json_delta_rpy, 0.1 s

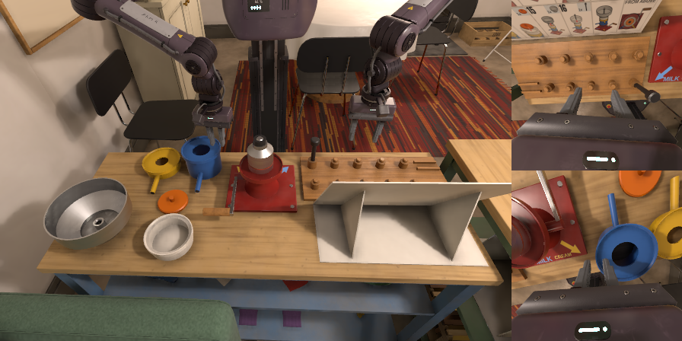R 355 -180 115, 0 0 -100, -20 -98 0, 22. L 412 259 161, 0 0 -100, -19 -98 0, 55. Base. Camera 1072 -38 691, -71 -2 -70, 1 100 -4

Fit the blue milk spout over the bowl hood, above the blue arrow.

{"right": {"position": {"x": -0.2, "y": 0.1, "z": -8.5}}}
